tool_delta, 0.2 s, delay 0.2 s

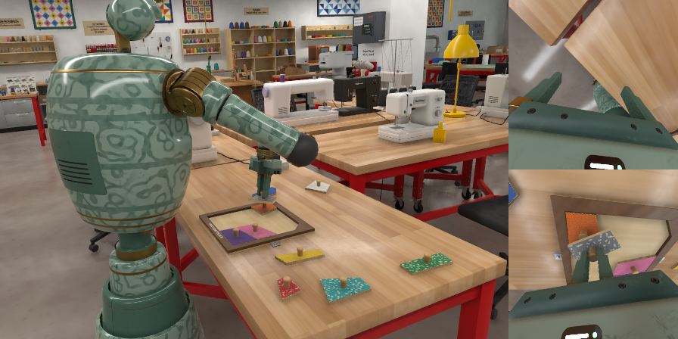R 6 469 1257, -13 98 -14, 68 -1 -73, 16. L -442 412 1685, 0 100 1, 86 0 -51, 110. Base. Camera 547, -1 29 96, 100 5 0

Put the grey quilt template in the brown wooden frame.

R464475530511499545484 L500500500 B500500500
